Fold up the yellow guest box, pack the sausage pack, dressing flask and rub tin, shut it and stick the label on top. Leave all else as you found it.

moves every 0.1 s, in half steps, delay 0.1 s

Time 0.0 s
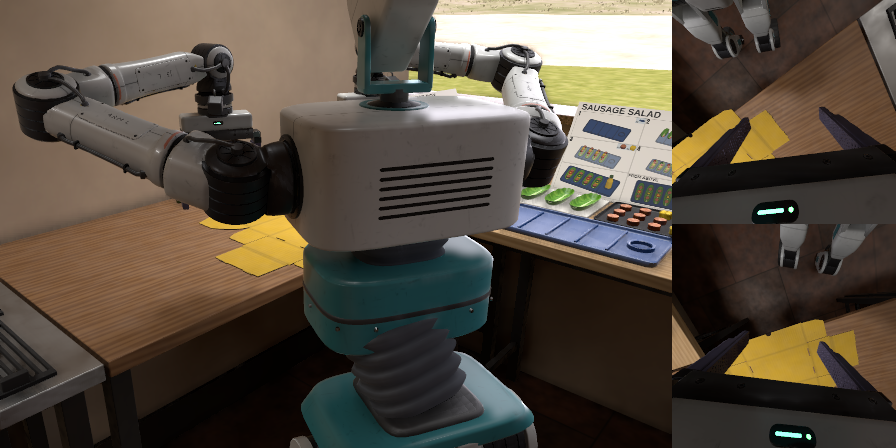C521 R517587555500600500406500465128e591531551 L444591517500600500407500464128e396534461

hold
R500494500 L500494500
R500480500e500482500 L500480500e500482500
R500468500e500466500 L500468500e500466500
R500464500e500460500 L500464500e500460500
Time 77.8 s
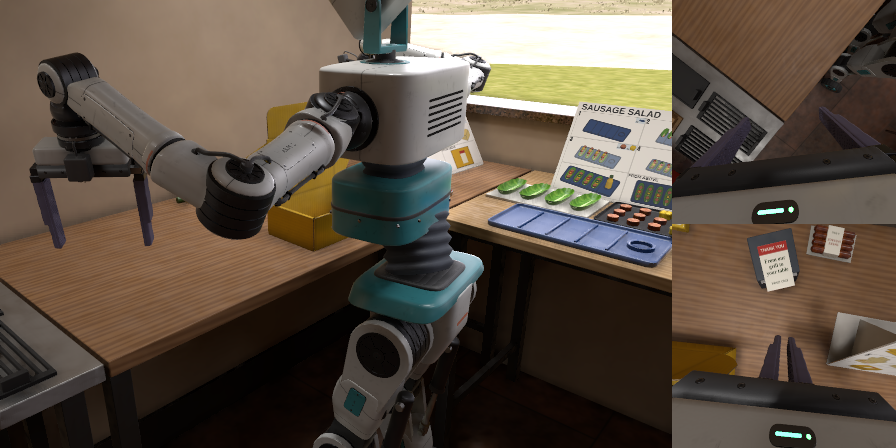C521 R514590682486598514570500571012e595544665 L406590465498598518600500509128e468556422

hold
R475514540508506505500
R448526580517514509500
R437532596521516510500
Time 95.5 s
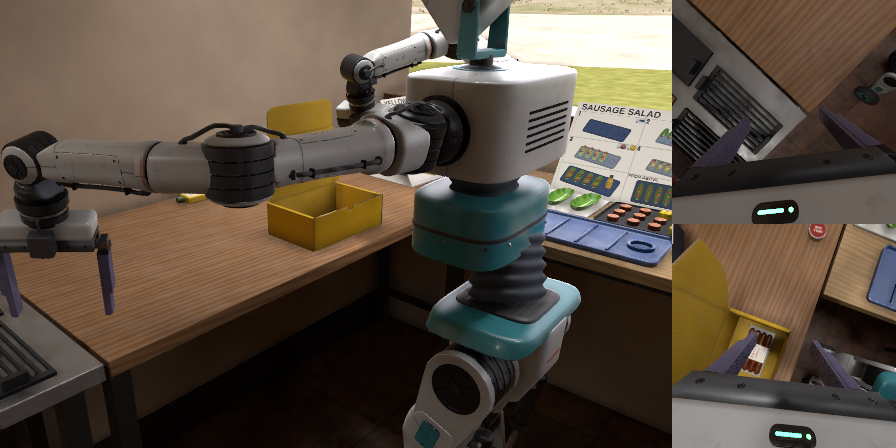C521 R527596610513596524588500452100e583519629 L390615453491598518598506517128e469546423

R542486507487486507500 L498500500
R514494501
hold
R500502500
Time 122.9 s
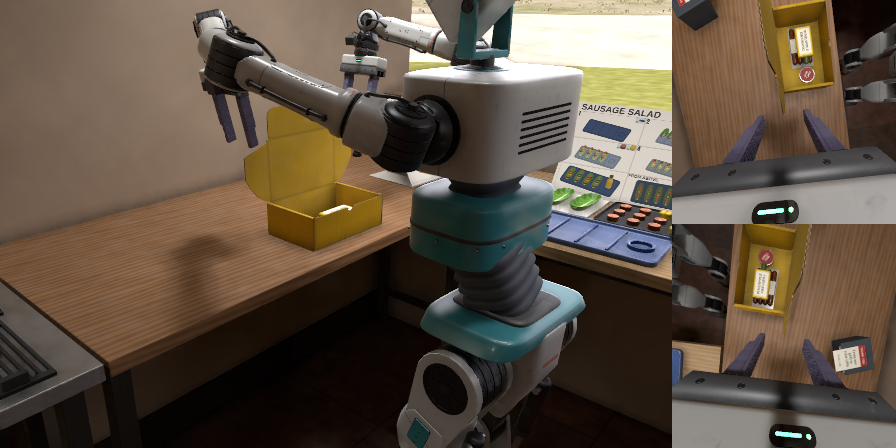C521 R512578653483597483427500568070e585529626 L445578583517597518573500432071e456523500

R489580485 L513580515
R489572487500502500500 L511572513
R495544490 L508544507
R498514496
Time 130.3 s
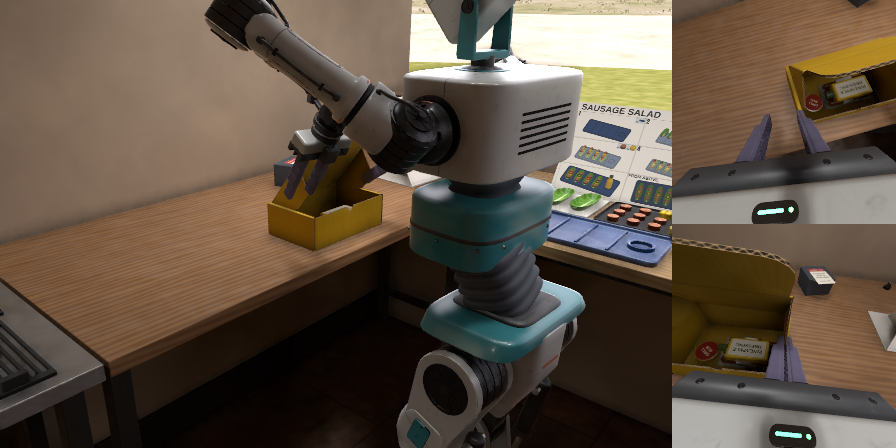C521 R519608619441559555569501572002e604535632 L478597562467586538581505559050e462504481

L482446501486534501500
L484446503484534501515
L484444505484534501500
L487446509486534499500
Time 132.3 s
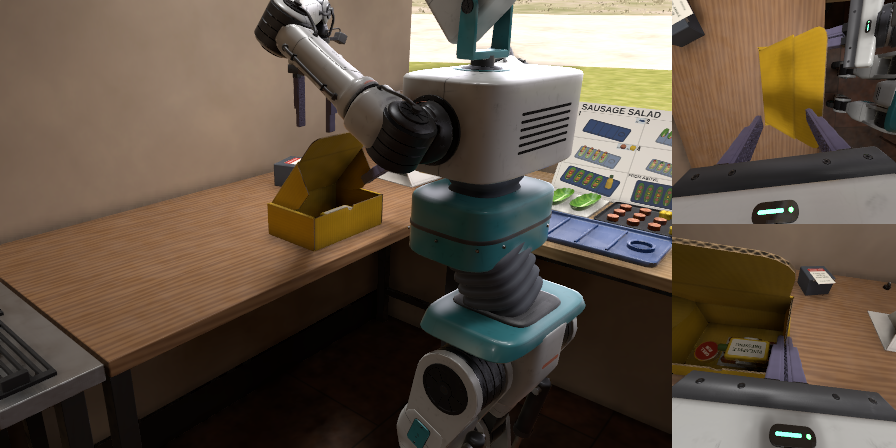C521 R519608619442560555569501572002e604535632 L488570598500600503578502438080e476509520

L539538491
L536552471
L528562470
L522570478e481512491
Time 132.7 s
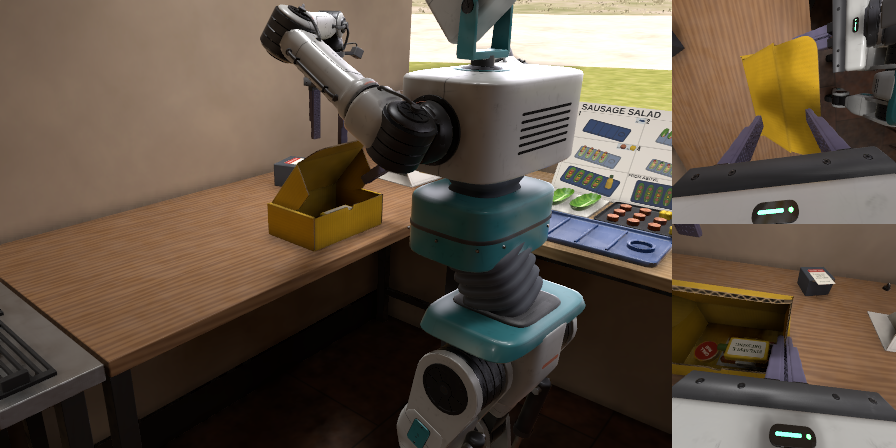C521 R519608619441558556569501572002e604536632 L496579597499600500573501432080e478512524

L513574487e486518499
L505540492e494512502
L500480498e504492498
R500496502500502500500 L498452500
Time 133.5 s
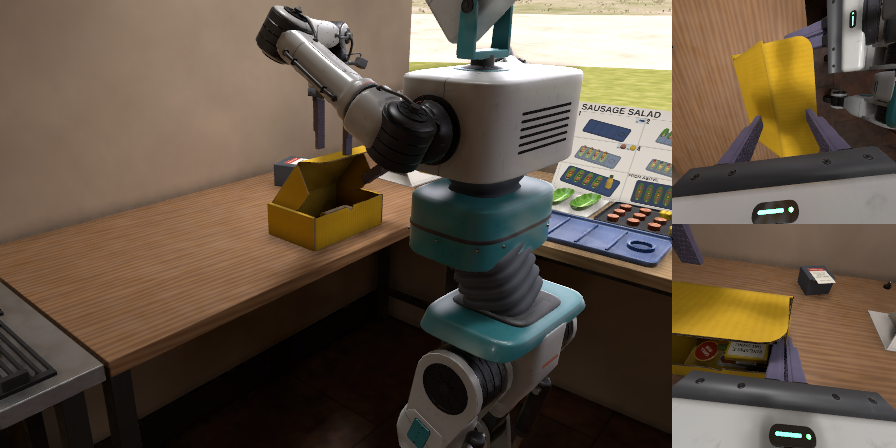C521 R519608619442560555569501572002e604535632 L498583595500600500573500431080e476512523

R500498500502500502518
hold
hold
hold
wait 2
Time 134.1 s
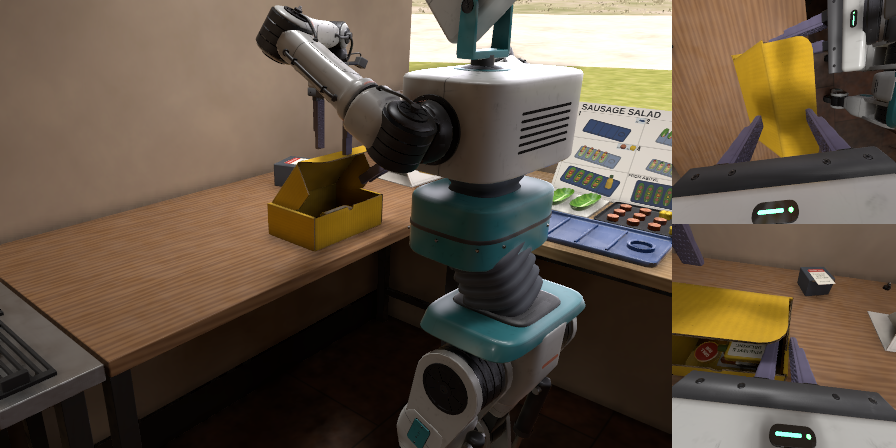C521 R519608619441559555569501572020e604535632 L498583595500600500573500431080e476512523

R511504491496500496500
R528504474489500487500
R541502465483500481500
R543500467480500476500
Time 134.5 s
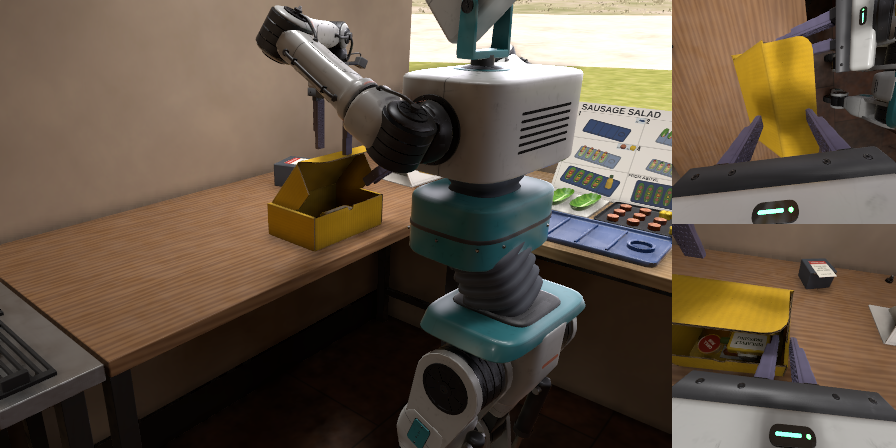C521 R523608616445565552569501572020e605534632 L498583595500600500573500432080e476512523

R546494495478502476500e555464494
R553488536478502476500e597468491
R537484563476498478500
R501484570471496482500
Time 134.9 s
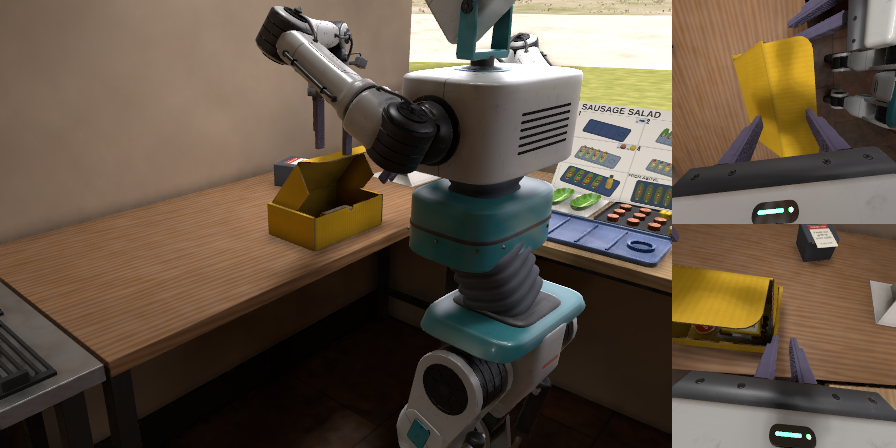C521 R534607618458581540570500571020e618528631 L498583595500600500573500432080e476513523

R469486572469496484500
R455488569469496484500
R449492562471496484500
R442496556471494486500
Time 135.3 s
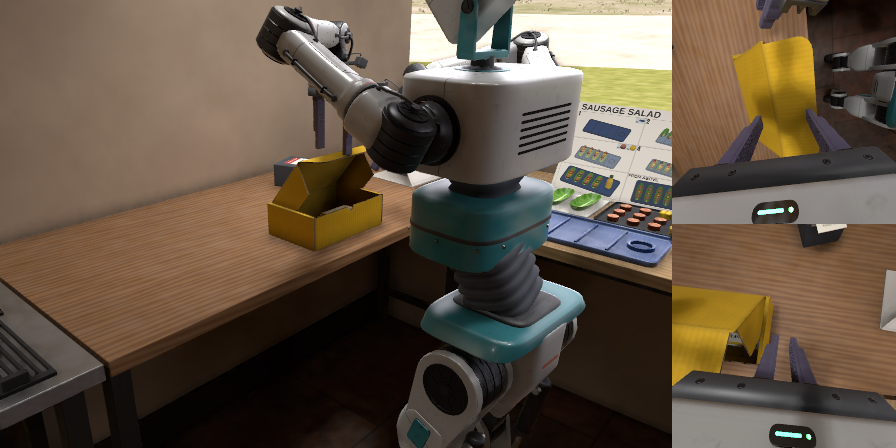C521 R527604634468593519568509573020e623527630 L498583595500600500573500432080e476513523

R436498551471494486500
R434500545473496486500
R433504533475498488540
R433510513477498490540
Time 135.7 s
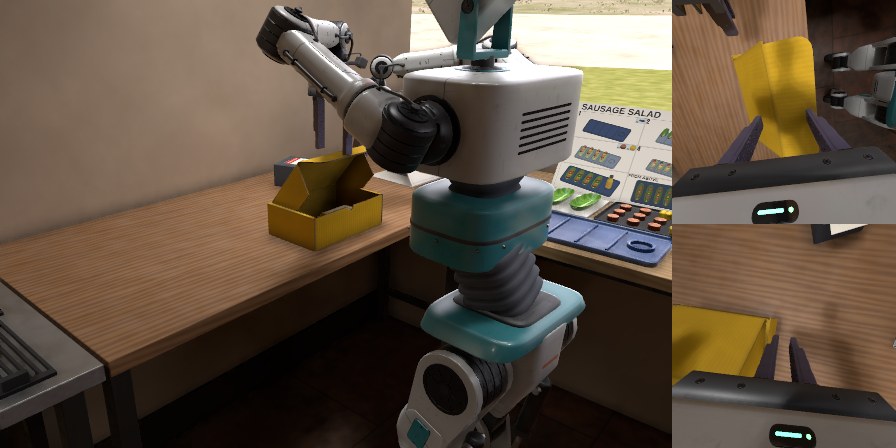C521 R513603644479598496567517572020e604529631 L498583595500600500573500432080e476512523

R430514497479496490540
R423520480488498493540
R420530468498500498540 L500504498
R431546463502502500540 L504516494
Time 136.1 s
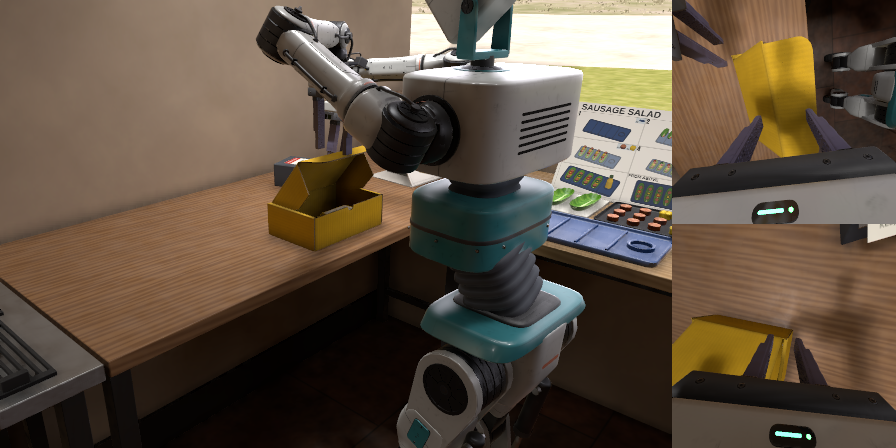C521 R497607641485597482566523571049e579537625 L498583595500600500573500432080e476513523

R447562460502502502540 L511532489
R469576462502502502540 L509542493
R488582467 L500542500
R497556482 L491542507
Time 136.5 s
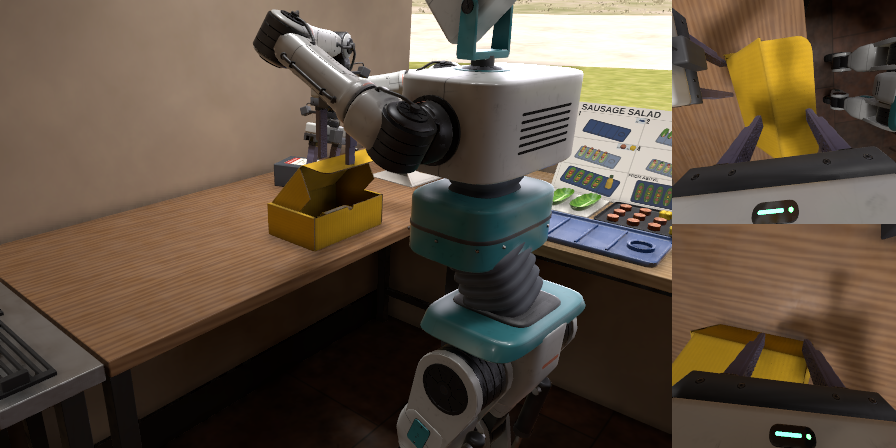C521 R487624631485597483567523571091e568546620 L500591593500600500573500432081e475515523

L485544511
R502508498 L483544517
L481542519
R502502498500500500500 L481542519
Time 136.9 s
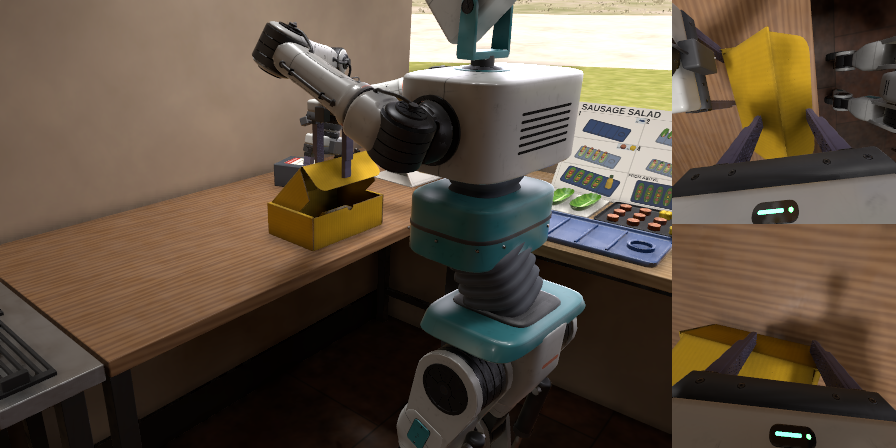C521 R487626631484597484567522571100e568547620 L497598595500600499573499431081e474519525

L485544515
L496544504
R502500498 L509542493e496506500
L511540489
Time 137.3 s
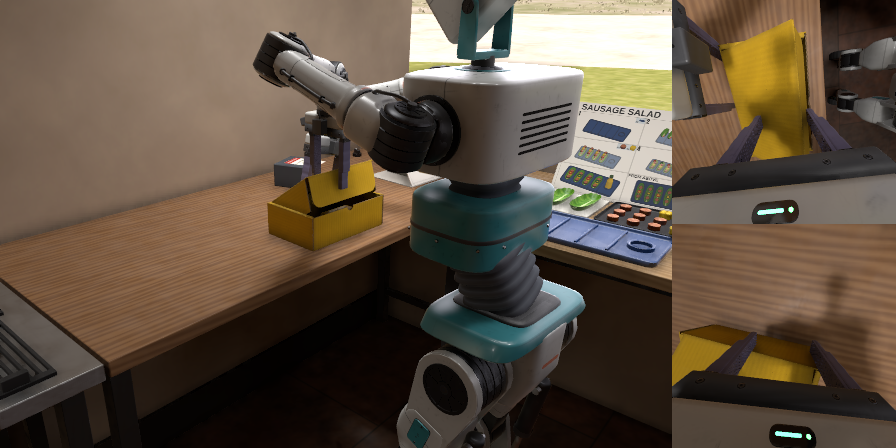C521 R487626631484597484567522571100e568547620 L496607596499600500573501431082e474523527

L509536491500500498530
L507532492
L506528494
L509528491
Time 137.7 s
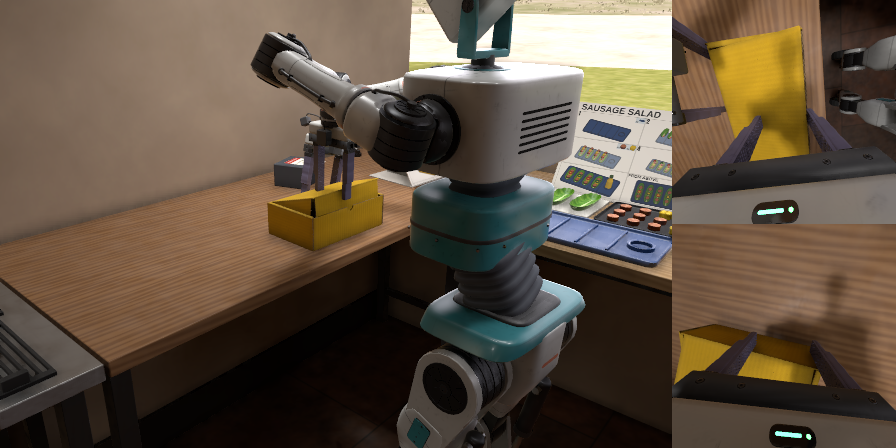C521 R487626631484597484567522571100e568547620 L498612595498600502573502431085e473524526

L509522491
L507518490
L507520492
L504518494
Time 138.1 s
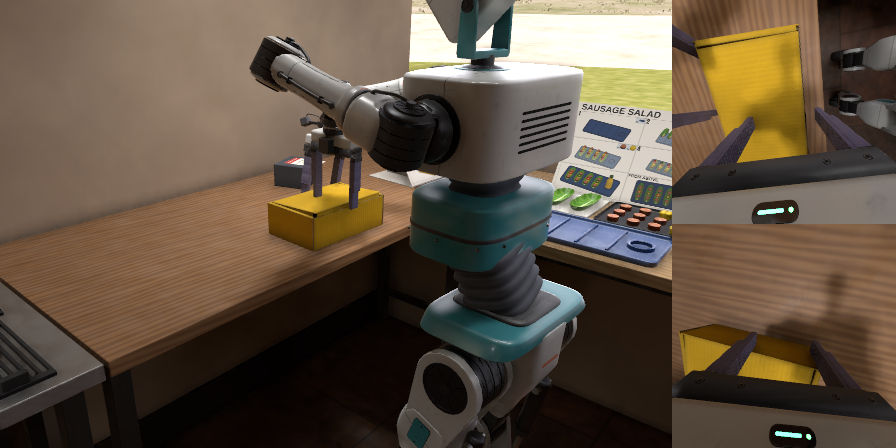C521 R487626631484597484567523571100e568547620 L499616593499600502573502431112e472526526

L504514496
L504512496
hold
hold
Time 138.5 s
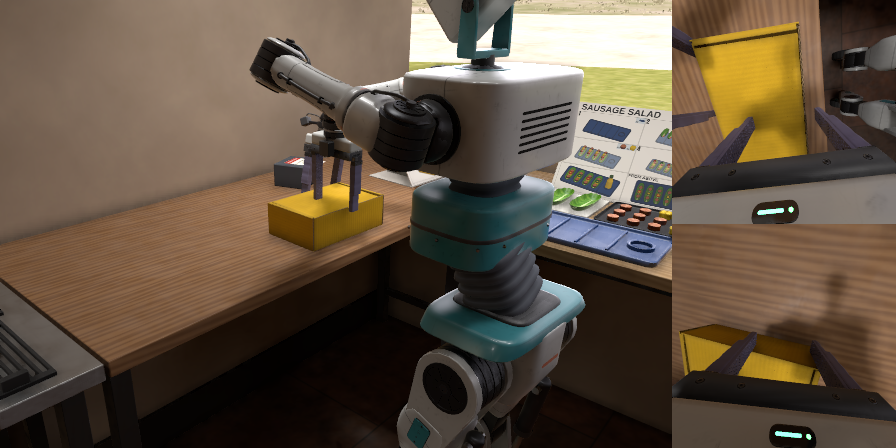C521 R487626631484597484567522571100e568547620 L499617593498600502573503432112e472526526

hold
hold
R500504502
hold
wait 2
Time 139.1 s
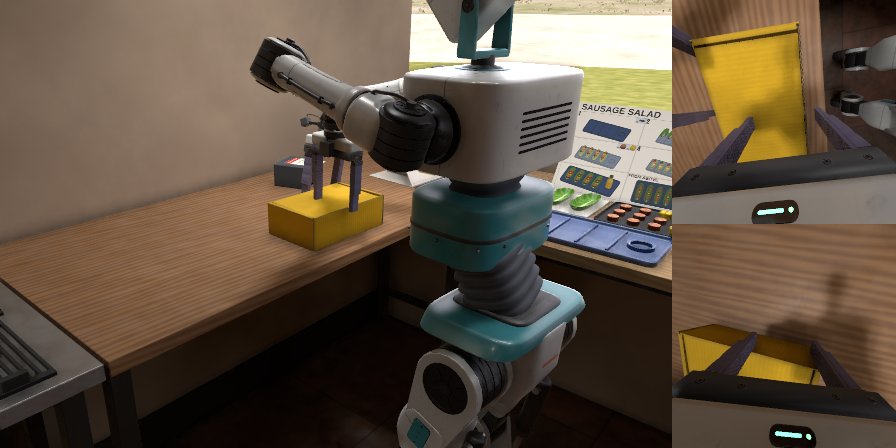C521 R487627631484597484567522571100e568547620 L499617593498600502573503432112e472526526

R494476506 L504492496
R489448513 L503470492
R492424521 L493440481
R500418526502498500460 L485424463498500498516
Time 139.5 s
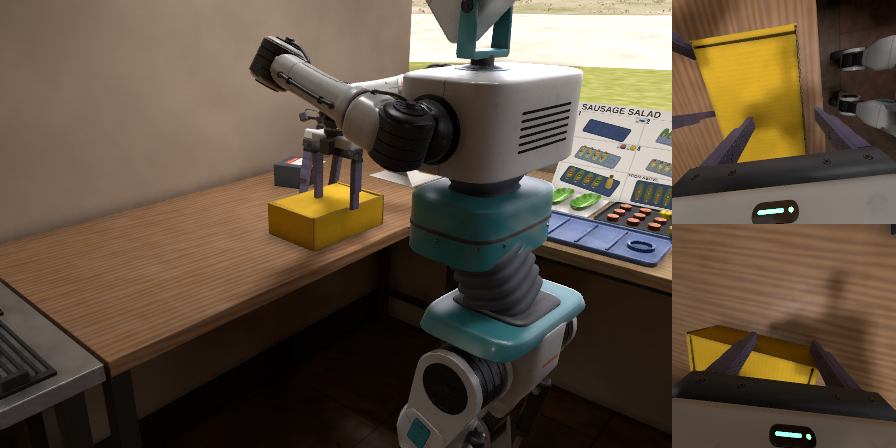C521 R486619633484597484567523571100e567543619 L499613592499600501573501431112e471523524

R506444531506488506460 L466438445
R506480531511476513460 L451462432e463470429
R505498534515472517460e540486525 L441478427e462478423
R505496534517470517465 L437486427
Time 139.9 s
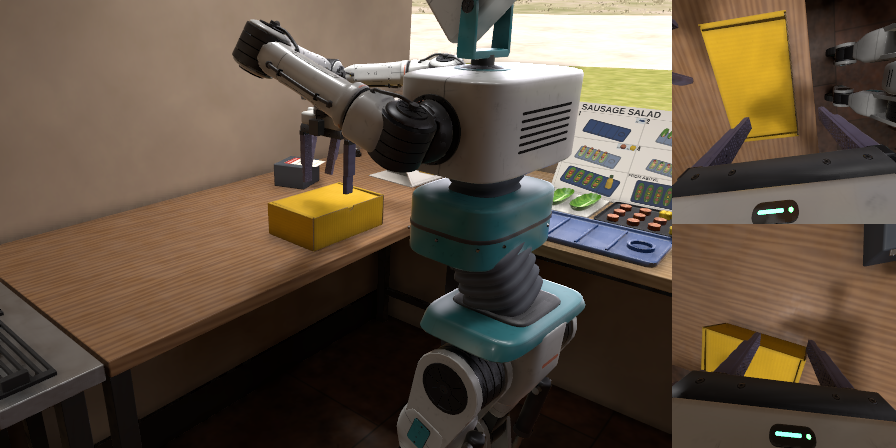C521 R487610639480597487556522580064e572539621 L491601580500600501573501431128e463516509

R508494533517470515500 L435488425
R506496533519472515500 L437490425
R505496534519472515500 L437490425
R507494535519472515500 L437490425e480502416
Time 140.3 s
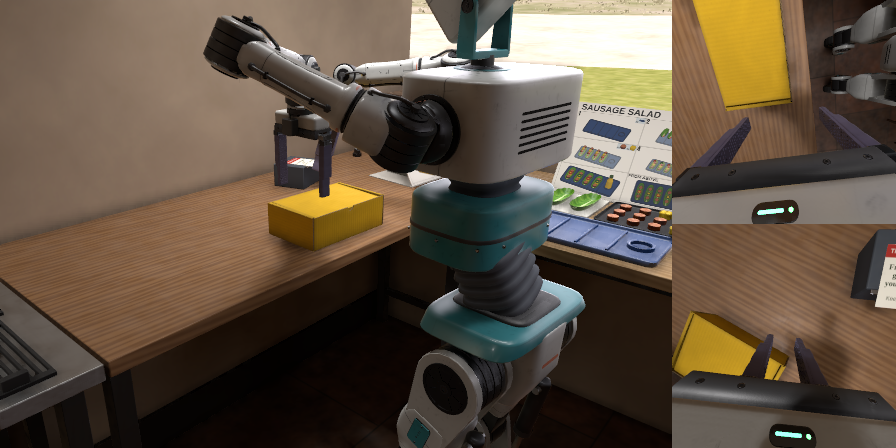C521 R488609646471596494537517591040e578537625 L479599565500600501573501431128e457516494

R508494533519472513500 L437488425
R508494533521472514500 L437488425
R505496534521472512500 L437490425
R505496534521474512500 L437490425
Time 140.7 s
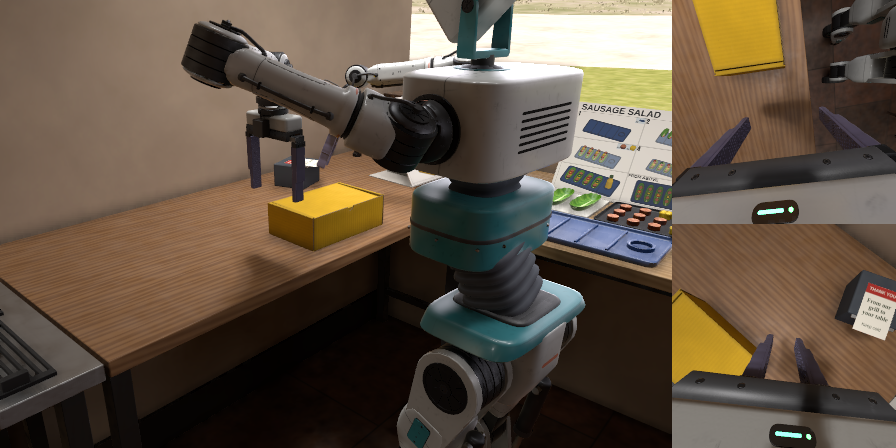C521 R490607653462592501515505599040e587538629 L465596549500600501573500431128e453518475

R506498533521474512500 L437488425e504518424
R508496533523474512500 L441490431e507516432
R508496533525474510500 L463494459
R507498535525474510500 L487498485
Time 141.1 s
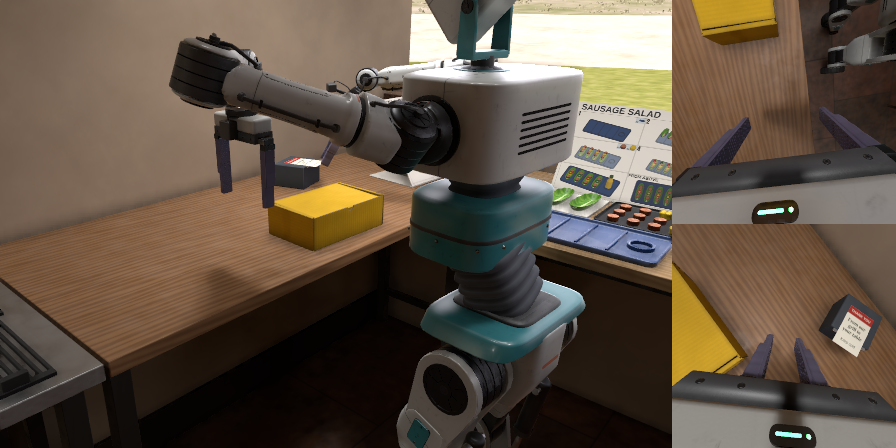C521 R491606660453588508495489599040e594539631 L452594533500600501573500431128e454523458

R505500534525474510500
R505500534525476510500
R508500533525476508500
R508502533528476506500
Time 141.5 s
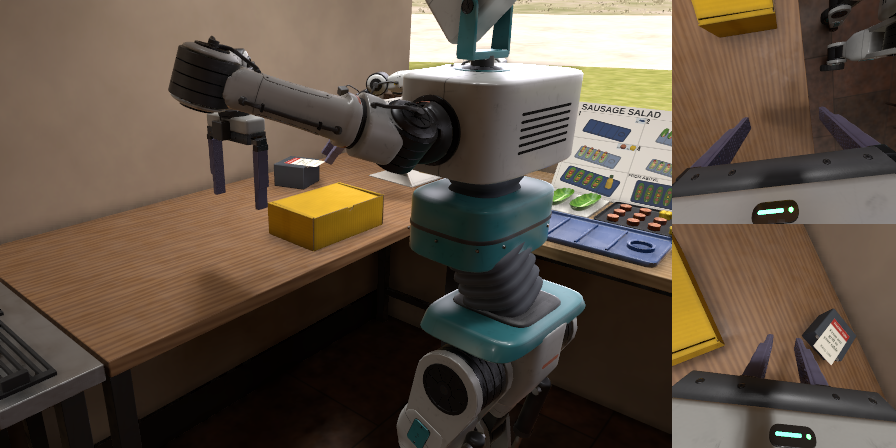C521 R492606668445582515478469592040e600541633 L450594531500600500573500431128e454523456

R505504534527478508500
R506506533527478508500
R506506533530478506500
R507506535532480506500
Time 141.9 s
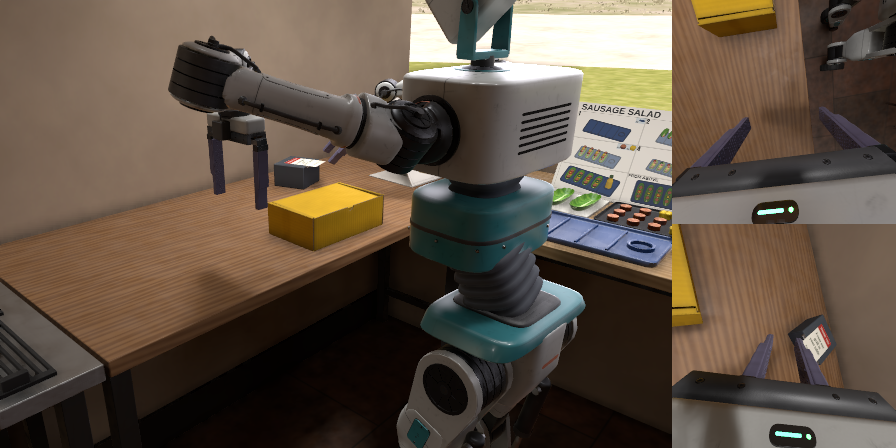C521 R494607676436574521464447576040e606546634 L450594531500600500573500431128e454523456

R508510533530480506500
R507510535530480504500
R505512534532480504500
R506512533532482504500
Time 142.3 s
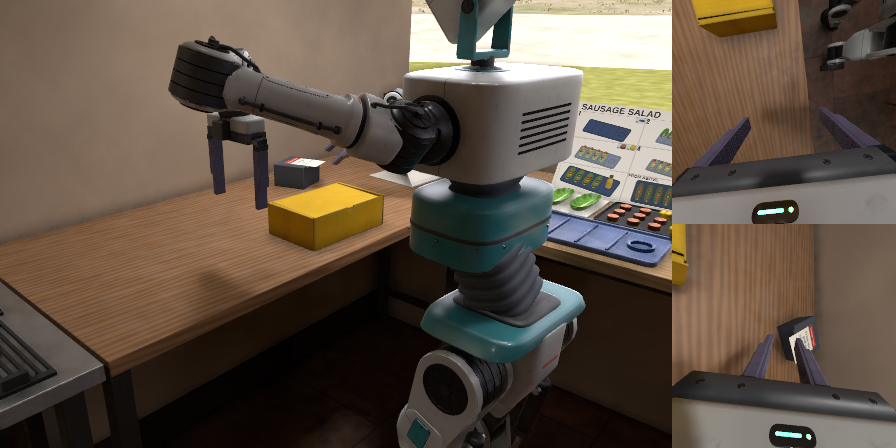C521 R495609682431567527456431558040e609549634 L450594531500600500573500431128e454523456

R508514533532482504500
R507516535532484504500
R509520543530486502500
R507520545524488502500
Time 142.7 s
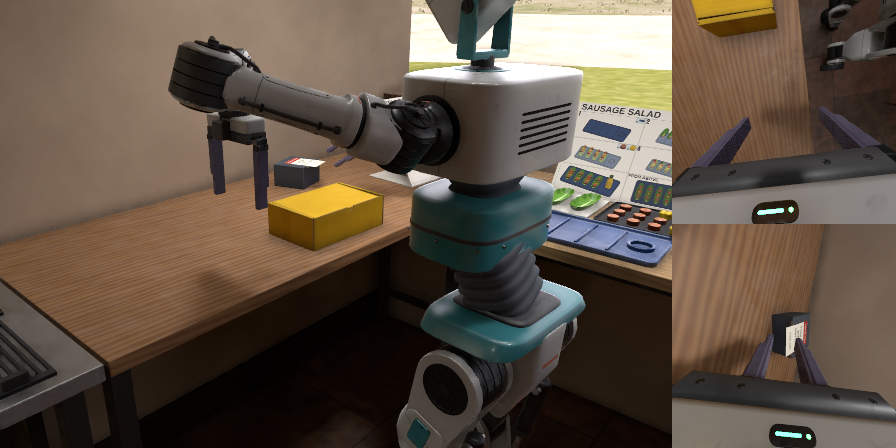C521 R497612690425557532452419534040e612555634 L450594531500600500573500431128e454523456

R506516529514494501500
hold
R500498502
hold
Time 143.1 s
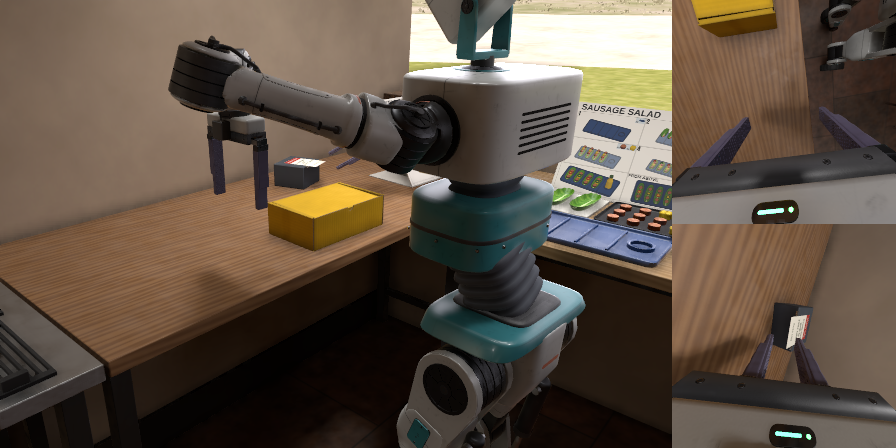C521 R498615696422553534451415521040e611560633 L450594531500600500573500431128e454523456

hold
hold
R477508506
R455514517500502500500
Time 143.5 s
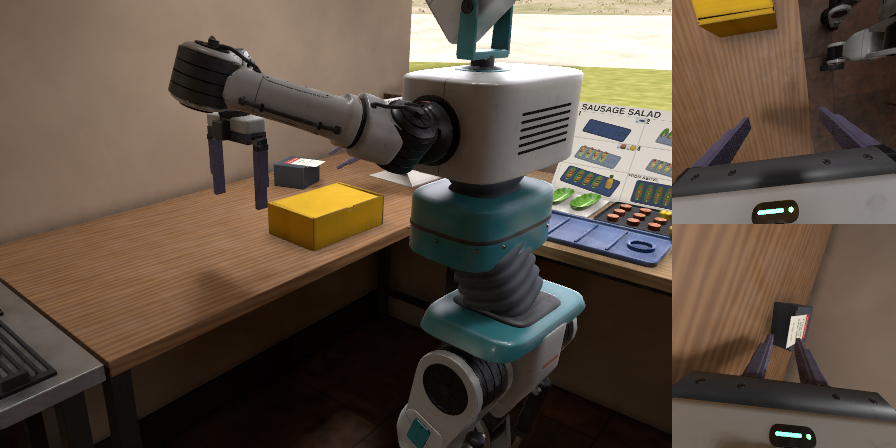C521 R496615697422553535452415521040e609561633 L450594531500600500573500431128e454523456

R446514520
R452506523
R462502519 L500500500
R473502512
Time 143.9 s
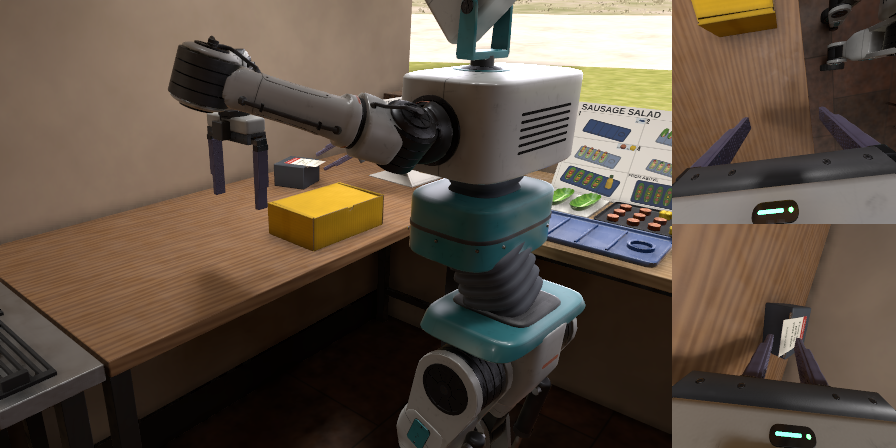C521 R487617701423553535452415522040e597565630 L450594531500600500573500431128e454523456

R485500507
hold
hold
R500500500500502500460
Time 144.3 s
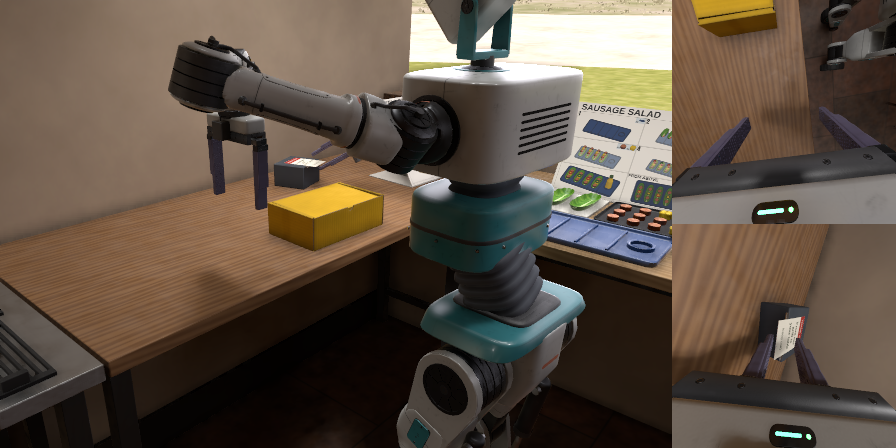C521 R484617702423553535452415522040e591566628 L450594531500600500573500431128e454523456

hold
hold
hold
hold
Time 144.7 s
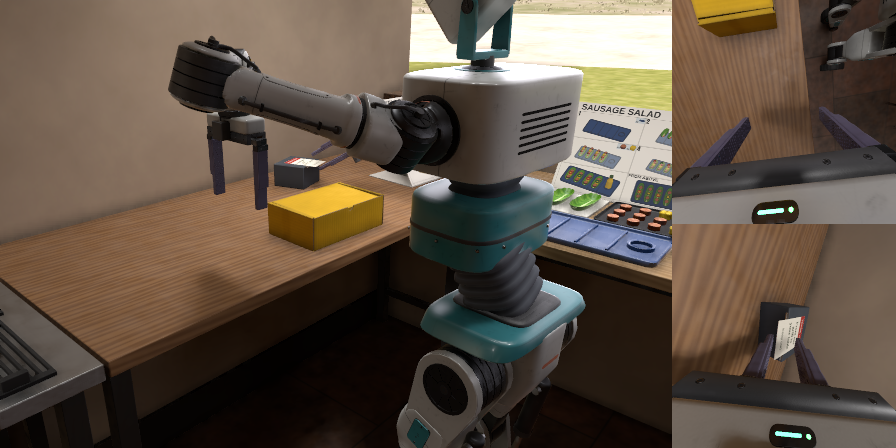C521 R484617702423553536452415522024e591566629 L450594531500600500573500431128e454523456

hold
hold
hold
R504508498
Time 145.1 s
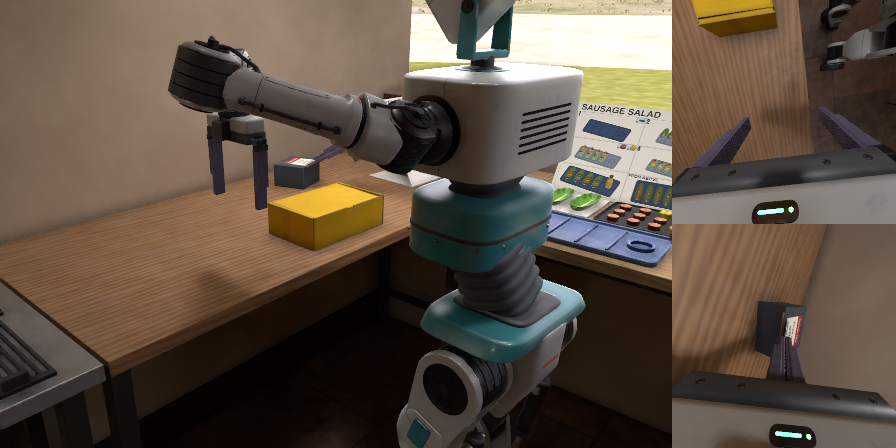C521 R484616702423552536453415522000e591566629 L450594531500600500573500431128e454523456

R504496498
R506478496
R506448498
R504430498
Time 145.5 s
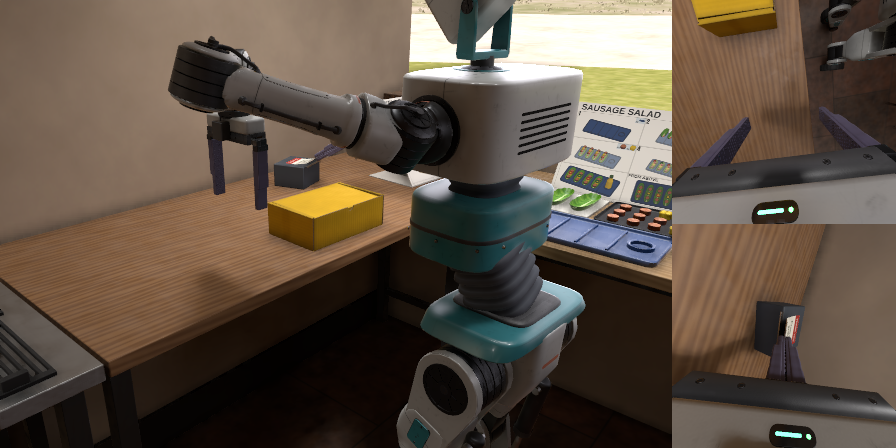C521 R485612702423553536452415522000e593564630 L450594531500600500573500431128e454523456

R508416497
R513410493
R515424493
R510450495e518464505
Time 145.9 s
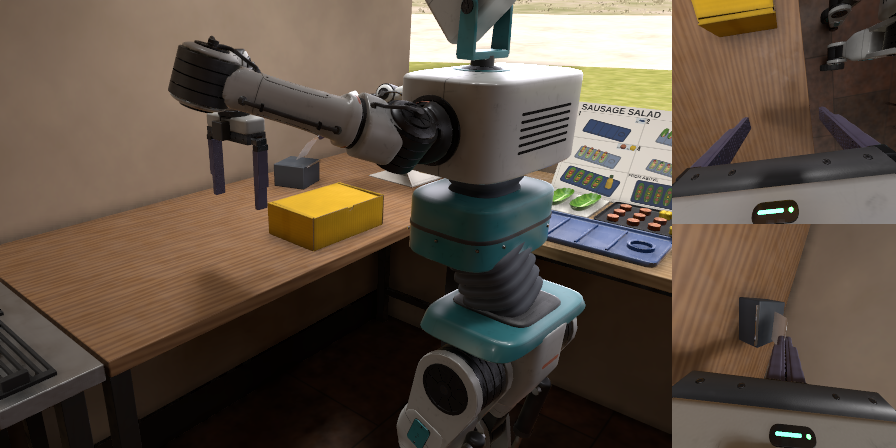C521 R487593701423553536452415522000e600552633 L450594531500600500573500431128e454523456

R504478498
R500492498
hold
hold
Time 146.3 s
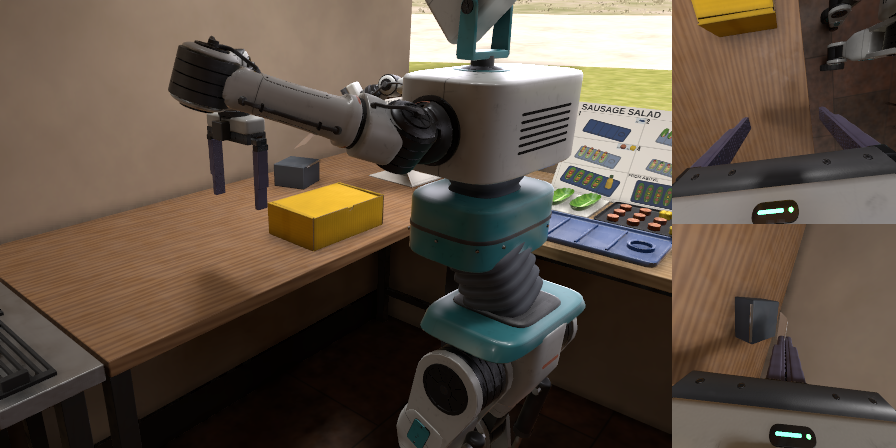C521 R488590700423553536452415522000e601549633 L450594531500600500573500431128e454523456

R503494456498502496500
R509490412494506494500
R512486395493510491500
R512488395493510491500
